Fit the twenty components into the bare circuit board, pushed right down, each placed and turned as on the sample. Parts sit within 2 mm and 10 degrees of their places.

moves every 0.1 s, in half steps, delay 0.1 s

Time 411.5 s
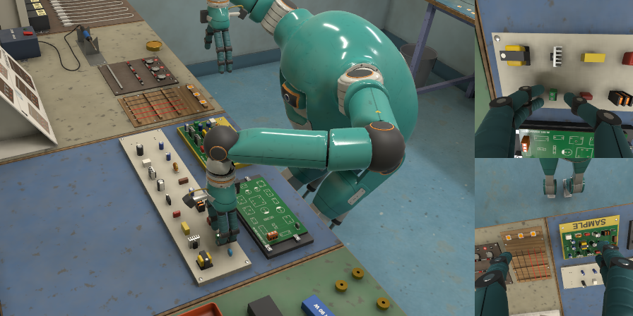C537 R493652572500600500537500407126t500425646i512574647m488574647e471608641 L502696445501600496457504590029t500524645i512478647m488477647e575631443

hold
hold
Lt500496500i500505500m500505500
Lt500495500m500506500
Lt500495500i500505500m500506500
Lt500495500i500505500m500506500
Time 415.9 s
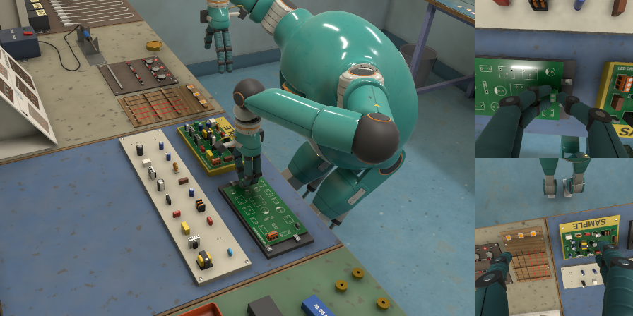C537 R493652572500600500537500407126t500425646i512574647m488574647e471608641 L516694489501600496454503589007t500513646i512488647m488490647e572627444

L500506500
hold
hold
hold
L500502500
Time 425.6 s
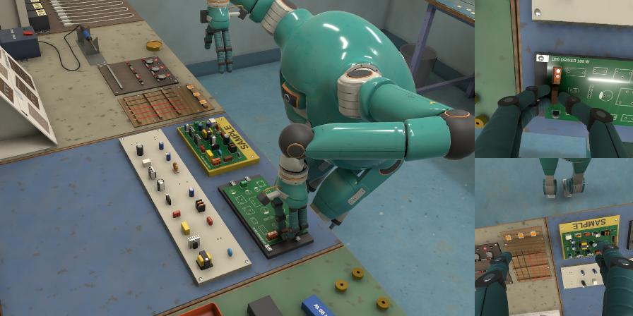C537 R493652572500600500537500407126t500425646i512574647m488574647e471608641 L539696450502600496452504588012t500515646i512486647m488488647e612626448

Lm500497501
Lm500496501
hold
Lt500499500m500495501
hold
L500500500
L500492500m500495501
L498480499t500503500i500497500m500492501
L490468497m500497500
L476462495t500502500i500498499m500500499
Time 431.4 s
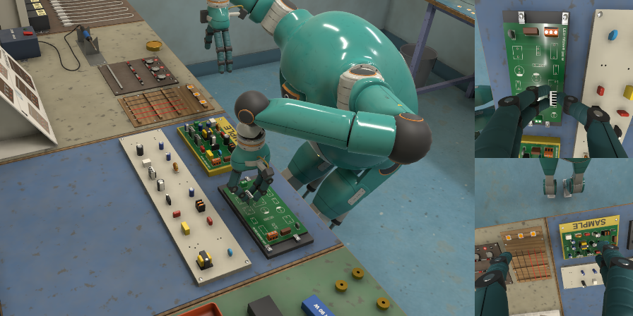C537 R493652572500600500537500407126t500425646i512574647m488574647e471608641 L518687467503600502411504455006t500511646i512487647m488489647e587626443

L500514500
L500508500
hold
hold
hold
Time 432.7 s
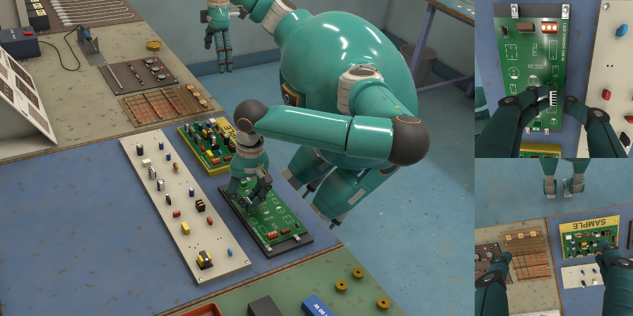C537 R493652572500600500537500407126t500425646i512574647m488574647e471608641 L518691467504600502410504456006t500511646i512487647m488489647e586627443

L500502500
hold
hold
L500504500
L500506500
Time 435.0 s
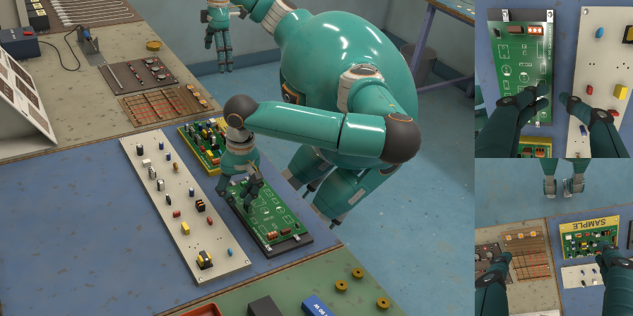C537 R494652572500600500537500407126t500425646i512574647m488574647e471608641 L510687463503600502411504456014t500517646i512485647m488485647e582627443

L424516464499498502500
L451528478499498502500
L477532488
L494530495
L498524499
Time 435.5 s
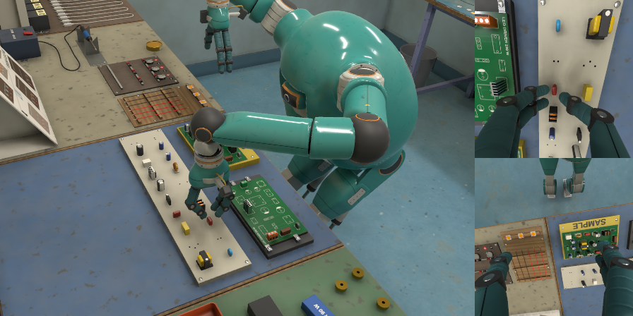C537 R493652572500600500537500407126t500425646i512574647m488574647e471608641 L496692456503600502411503454015t500517646i512485647m488485647e568628445

L502514501
L500506500
L500502500
hold
hold
hold
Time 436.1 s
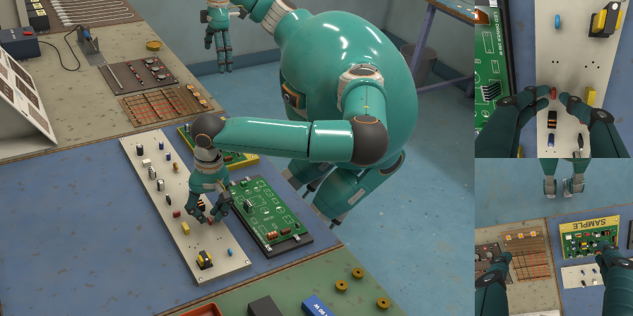C537 R493652572500600500537500407126t500425646i512574647m488574647e471608641 L496695456502600501411503454015t500517646i512485647m488485647e568629445

hold
L500506500
L500512500500498500500t500494500i500504500m500505500
L500512500i500505500m500506500
L500508500t500494500i500505500m500506500
Lt500494500i500505500m500506500
Lt500496498i500502499m500503499
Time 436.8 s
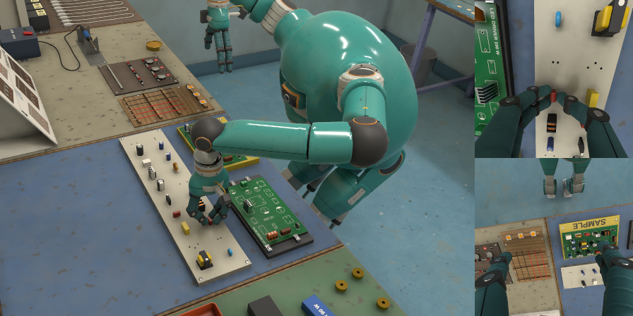C537 R493652572500600500537500407126t500425646i512574647m488574647e471608641 L496697456502600501412503453006t500512646i512488647m488489647e568630444

Lt500495497i500503498m500503498
L500502500
Lt500496498
hold
L500498500
L500490500
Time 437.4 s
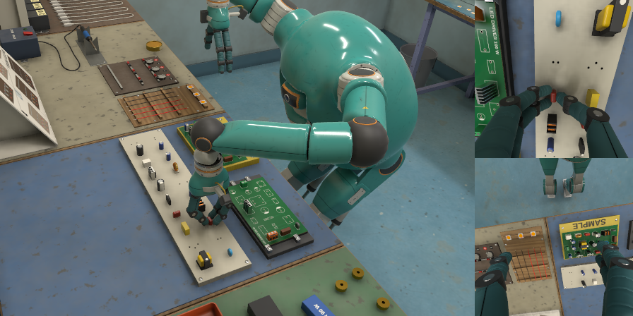C537 R493652572500600500537500407126t500425646i512574647m488574647e471608641 L496697456502600501412503453005t500511646i512489646m488489647e568630444

L500478500
L504466500
L511458501
L531456504
L555458505
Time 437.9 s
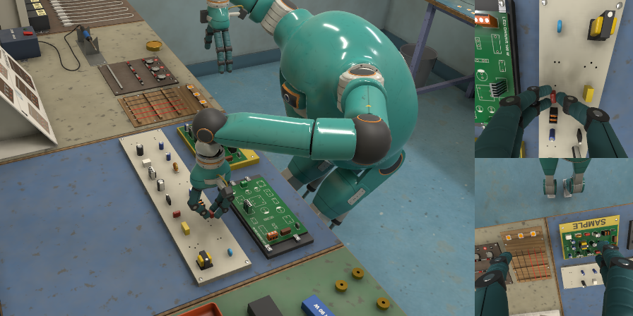C537 R493652572500600500537500407126t500425646i512574647m488574647e471608641 L497690456502600501412502453005t500511646i512489646m488490647e569628444

L577472507
L586488507
L581506507
L566518506
L540526504
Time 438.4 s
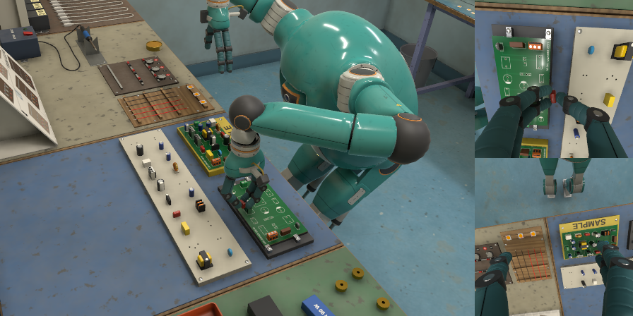C537 R494652572500600500537500407126t500425646i512574647m488574647e471608641 L516685458502600501412502453005t500511646i512489646m488490647e588626444

L519532503
L506530501
L500524500
L498514499
L500508500
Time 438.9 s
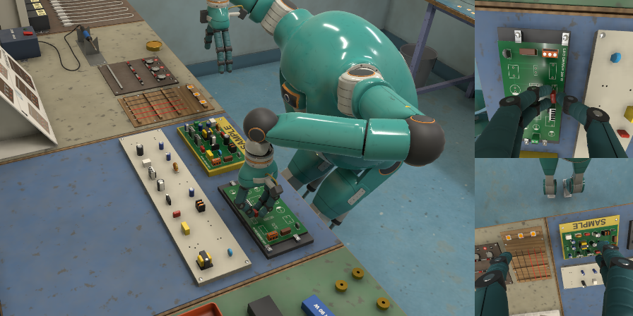C537 R493652572500600500537500407126t500425646i512574647m488574647e471608641 L522692459502600501412503453005t500511646i512489646m488490647e593627444

L500502500
hold
hold
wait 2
L501504498502512501500
L501506498505520503500
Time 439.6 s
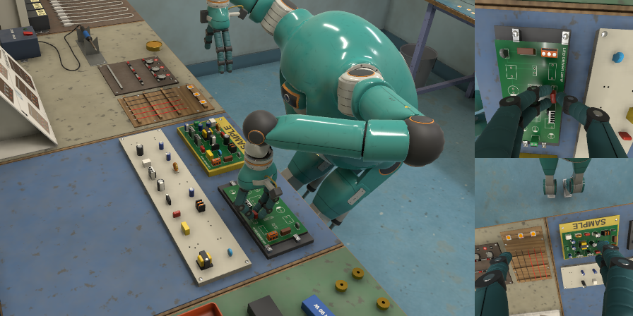C537 R493652572500600500537500407126t500425646i512574647m488574647e471608641 L522693459502600502412503453005t500511646i512489646m488490647e593627444

L501506498504514502500
L498504499
L498506499
L500506500
hold
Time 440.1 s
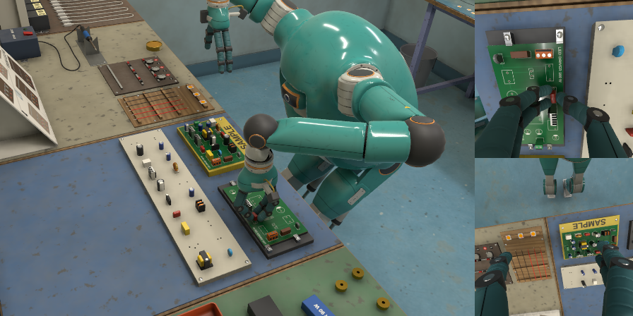C537 R493652572500600500537500407126t500425646i512574647m488574647e471608641 L522694459501600503408503462005t500511646i512489646m488490647e594628444

hold
hold
L500504500
L500506500
L500506500
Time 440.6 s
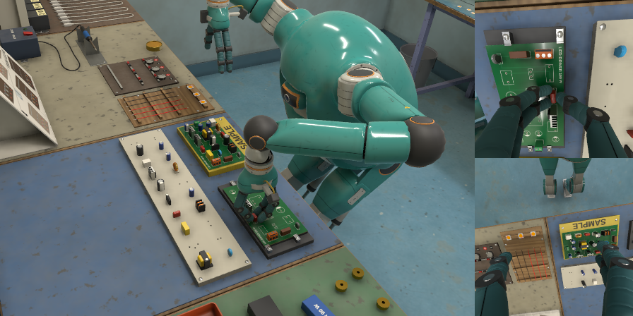C537 R493652572500600500537500407126t500425646i512574647m488574647e471608641 L522695459501600503408503462005t500511646i512489646m488490647e594628444

Lt500497499i500502500
L500502500t500499500i500501500m500501500
Lt500501500i500499500m500499500
Lt500502500i500498500m500497500
Lt500503500i500497500m500497500
hold
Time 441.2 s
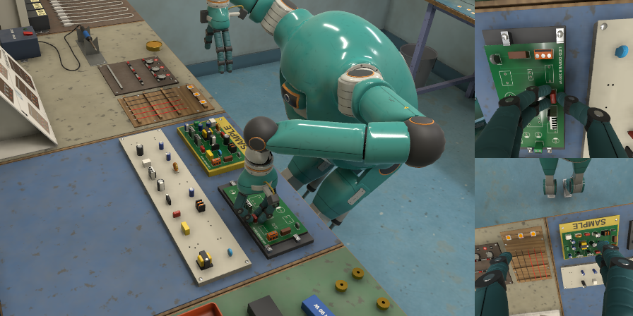C537 R493652572500600500537500407126t500425646i512574647m488574647e471608641 L522696459501600503408503462007t500512646i512487647m488488647e594628444

Li500499500
Li500501500
Lt500502500
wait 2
L500490500
L498480499t500501501
L496466494500496500500
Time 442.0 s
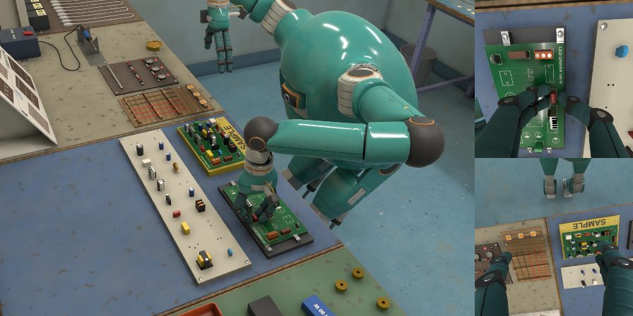C537 R493652572500600500537500407126t500425646i512574647m488574647e471608641 L522695459501600503408503462011t500515645i512487647m488486647e594628444

L490460484500486500500
L478464462500468496500t500499500
L464474442500450491500t500499499
L453486428498436490500e447496498
L452498422496430489500
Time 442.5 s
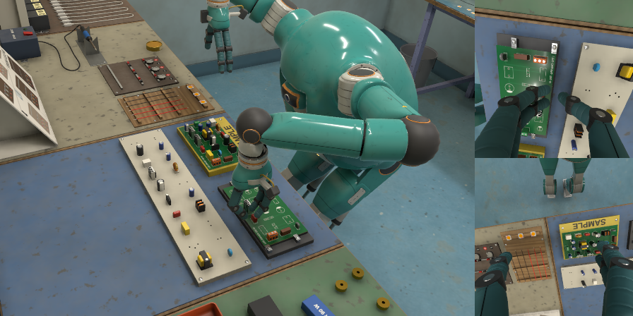C537 R494652572500600500537500407126t500425646i512574647m488574647e471608641 L517686451504600504418505442011t500515646i512487647m488486647e589627443

L457508429496436491500
L466520443497448492500
L478528464497468496500
L490534484496486498500i500499500
L498530495
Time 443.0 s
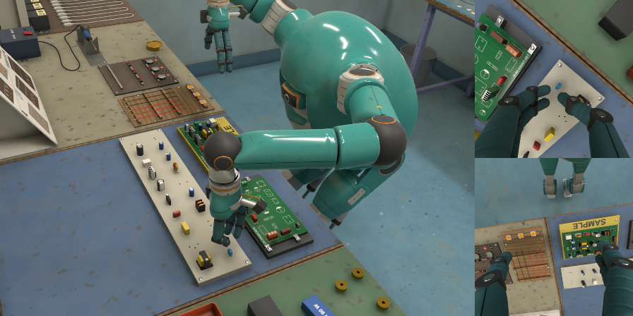C537 R493652572500600500537500407126t500425646i512574647m488574647e471608641 L507689435509599506457509410011t500514645i512487647m488486647e575628443

L500522500
L500514500
L500508500
hold
hold
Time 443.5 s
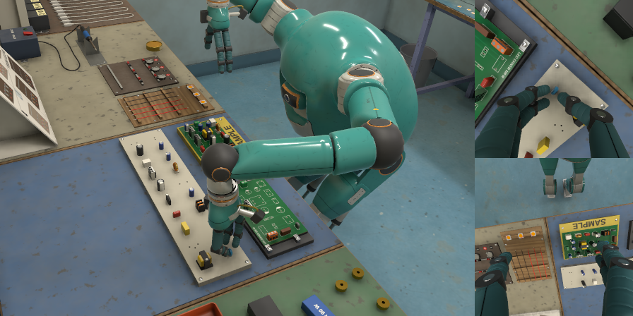C537 R493652572500600500537500407126t500425646i512574647m488574647e471608641 L507695434509599504459508409011t500514645i512486647m488486647e575630443

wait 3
L500506500
L502512501t500496500i500504500m500505500
L502512501i500505500m500506500
L500508500t500496500i500505500m500506500
Lt500496500i500506499m500506499
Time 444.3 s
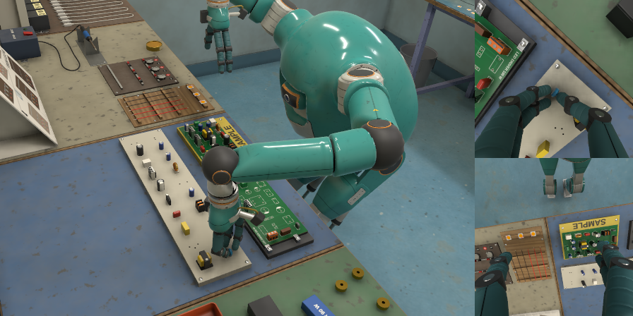C537 R493652572500600500537500407126t500425646i512574647m488574647e471608641 L507697434509599504459508409005t500512645i512489647m488490647e575630443

Lt500496500i500506499
Lt500499500i500501500m500501500
Lt500498499i500502499m500501499
hold
Lt500497499i500503499m500502500
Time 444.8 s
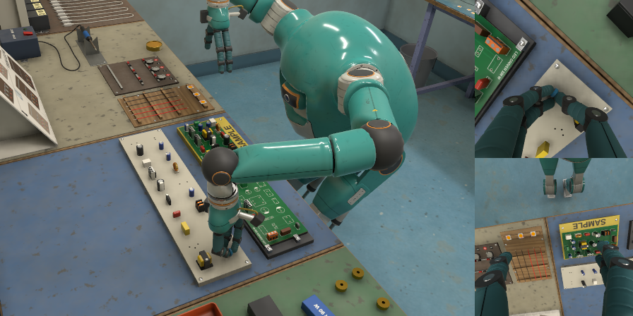C537 R493652572500600500537500407126t500425646i512574647m488574647e471608641 L507697434509599504459508409000t500509646i512492647m488495646e575631443

Lm500502500
L500490500
L502480501i500504499
L504466504
L511456510
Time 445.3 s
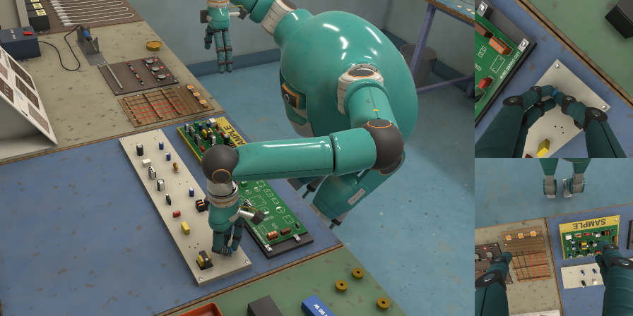C537 R493652572500600500537500407126t500425646i512574647m488574647e471608641 L507695434509599504459508409000t500508645i512492647m488497646e575630443

L530454526
L552460544
L574474562
L585488571
L578504568
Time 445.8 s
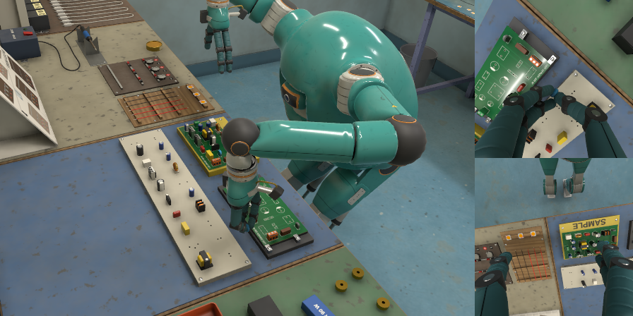C537 R493652572500600500537500407126t500425646i512574647m488574647e471608641 L518685443509600504459507409000t500509645i512492647m488497646e587627443

L564518556
L540528536
L519532516
L504530504
L500524500
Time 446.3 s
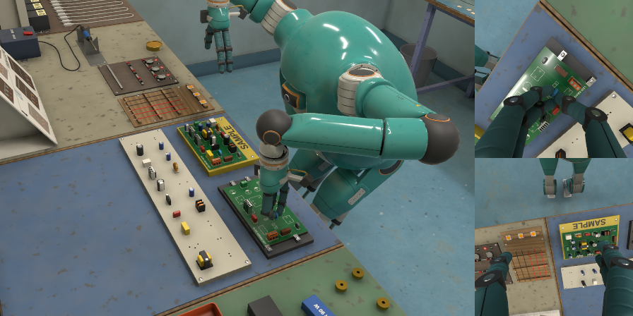C537 R494652572500600500537500407126t500425646i512574647m488574647e471608641 L532689456509600504459507409000t500509645i512492647m488497646e601627445

L500514500
L500506500
L500502500
hold
hold
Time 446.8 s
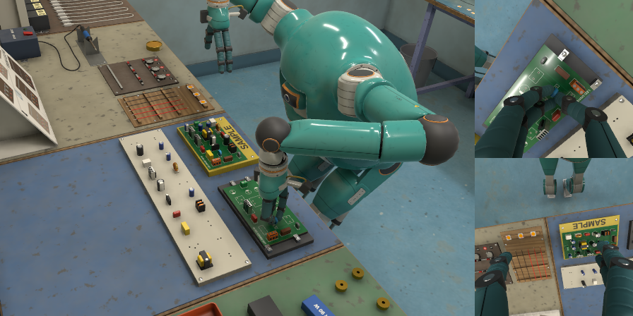C537 R493652572500600500537500407126t500425646i512574647m488574647e471608641 L532693456509599505459508409000t500509645i512492647m488497646e600627445

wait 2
L500502500
L498504499501502498500
L498506499
L500506500
L502506501
L500504500
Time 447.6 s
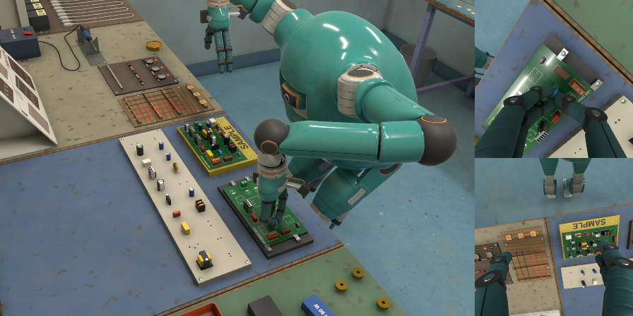C537 R493652572500600500537500407126t500425646i512574647m488574647e471608641 L532694456510599505458509410000t500509645i512492647m488497646e600627445

L500504500
hold
hold
hold
L500502500
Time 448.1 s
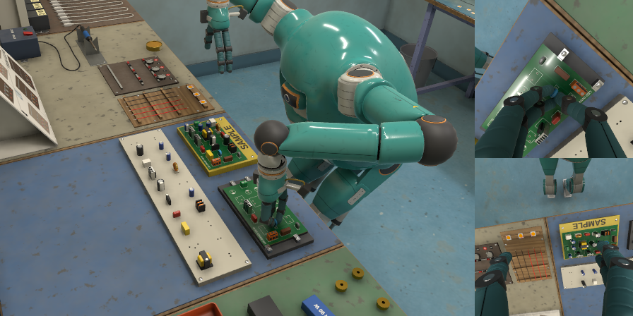C537 R493652572500600500537500407126t500425646i512574647m488574647e471608641 L532695456510599505458509410000t500508645i512492647m488497646e599627445

L500506500
L500506500
L500504500i500503499
Lt500499500i500501500
Lt500501500i500499500m500499500
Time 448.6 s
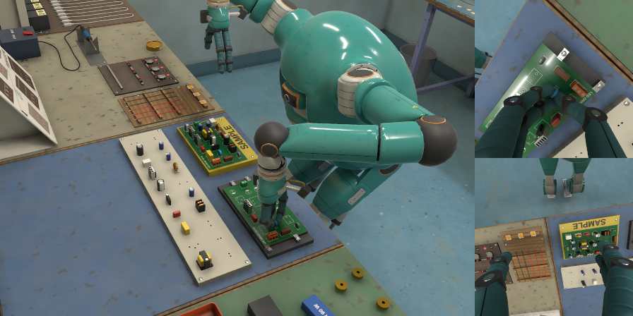C537 R494652572500600500537500407126t500425646i512574647m488574647e471608641 L532696456510599505458509410000t500508645i512492647m488497646e599627445

Lt500503500i500498500m500497500
Lt500504500i500497499m500496500
Lt500504500i500497499m500496500
Lt500504501
Lt500504501i500498500
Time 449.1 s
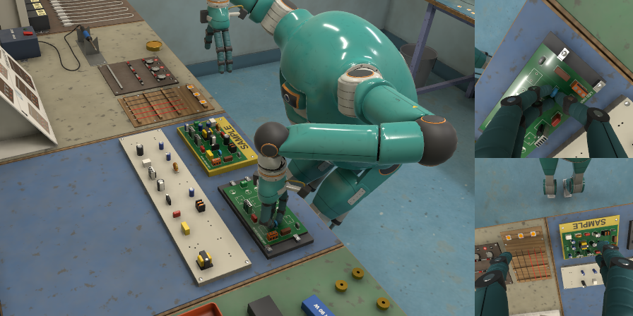C537 R493652572500600500537500407126t500425646i512574647m488574647e471608641 L532696456510599505458509410002t500510645i512489647m488493646e599628445

Lt500504501
Lt500504501
Lt500504501
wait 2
L500492500
L498480499t500508501i500495500m500493500
L491468504500502500500t500505500m500492500
L476462513500506500500t500502500m500493501
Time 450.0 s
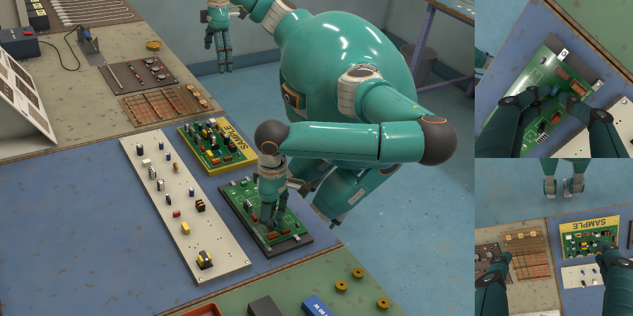C537 R493652572500600500537500407126t500425646i512574647m488574647e471608641 L532694456510599505458509410011t500517646i512486647m488491646e600627445

L445466529501514503500i500499500
L416474543501520503500t500499500e414490493
L395486555501526503500m500499500e386488499
L382494562500530504500m500499500
L381502564502530505500
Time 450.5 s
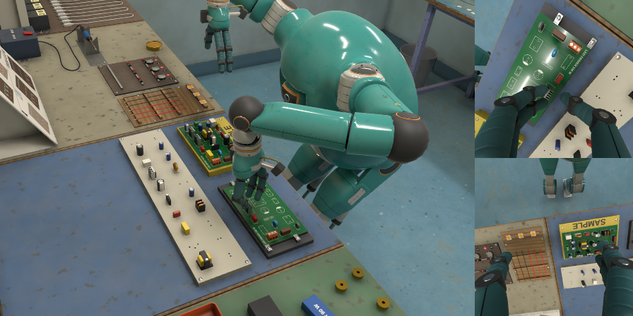C537 R494652572500600500537500407126t500425646i512574647m488574647e471607641 L515686464509600504445508417018t500518646i512483647m488484647e582625444

L379500563502530505500
L381500564500530504500
L380502565500530504500e384500549
L381502564501530507500
L384500563499530506500
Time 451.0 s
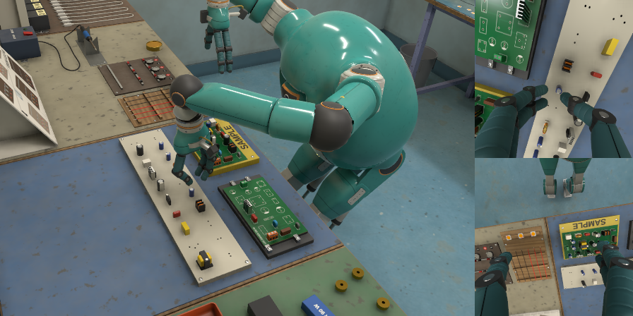C537 R493652572500600500537500407126t500425646i512574647m488574647e471608641 L483686482506600503424507435018t500518646i512483647m488483647e548626453

L397506554500526504500
L416514543500522504500
L449520526500514504500
L479522512
L495520502
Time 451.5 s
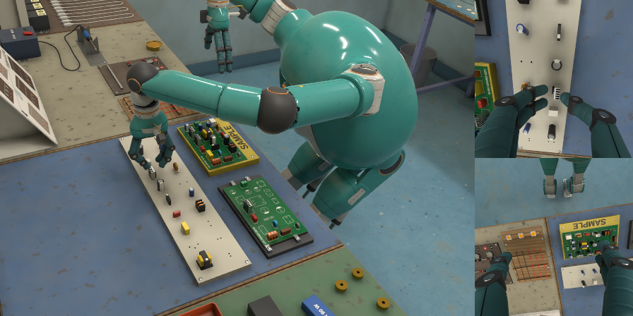C537 R493652572500600500537500407126t500425646i512574647m488574647e471608641 L458689495504600502412504454018t500518646i512483647m488483647e526630468

L498518499
L498512499500500500500
L500506500
hold
hold
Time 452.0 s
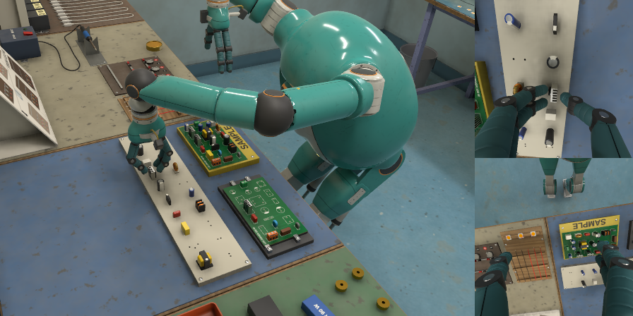C537 R493652572500600500537500407126t500425646i512574647m488574647e471608641 L457692495503600502411504454018t500518646i512483647m488483647e526632469

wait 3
L500506500
L500510500t500495500i500504500m500505500
L500512500i500505500
L500508500t500495500i500505500m500505500
Lt500495500i500505500m500506500
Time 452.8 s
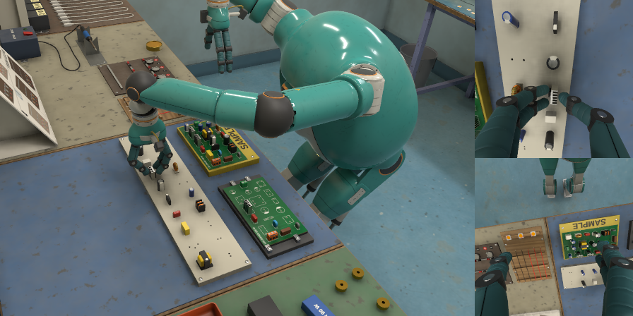C537 R493652572500600500537500407126t500425646i512574647m488574647e471608641 L457694495503600502411504454012t500515646i512486647m488486647e526633468

Lt500495500i500505500m500506500
Lt500498499i500502499m500502499
Lt500495497i500504498m500503498
Li500503498
Lt500494498i500504499m500505498
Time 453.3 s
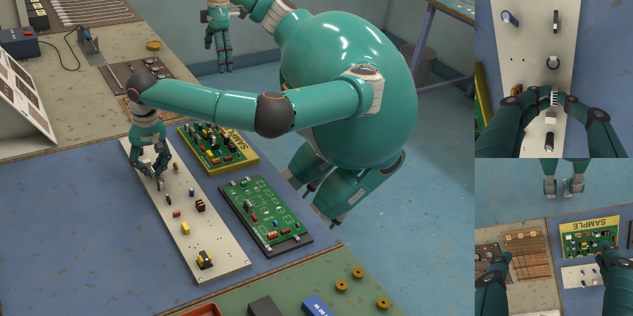C537 R493652572500600500537500407126t500425646i512574647m488574647e471608641 L457695495503600502411504454007t500513646i512489647m488489647e526633468

L500498500
L500490500
L500480500
L505466498
L513458496
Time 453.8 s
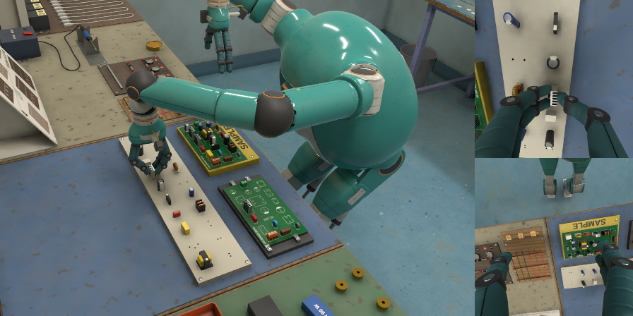C537 R493652572500600500537500407126t500425646i512574647m488574647e471608641 L457693495503600502411504454006t500512646i512489647m488489647e526632468

L538456487
L564460478
L590472467
L608486462e594482437
L616496460e605484441
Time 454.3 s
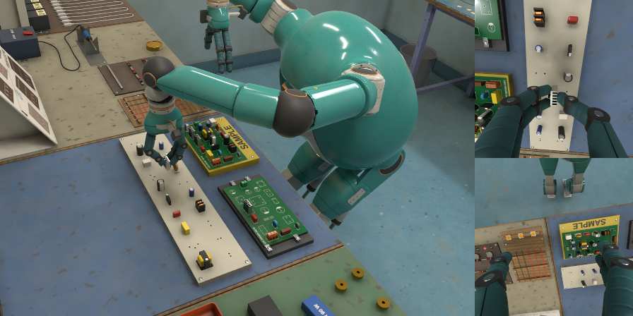C537 R493652572500600500537500407126t500425646i512574647m488574647e471608641 L470682490503600502411503454006t500512646i512489647m488489647e537626460

L616500460
L614502460
L611502461
L599508467
L580518473
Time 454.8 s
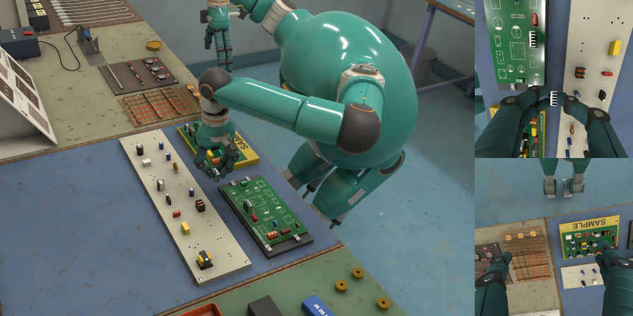C537 R493652572500600500537500407126t500425646i512574647m488574647e471608641 L501682480502600502411503454006t500512646i512489647m488489647e567624446

L549528482
L522532491
L505528498
L500522500499502497500
L500514500
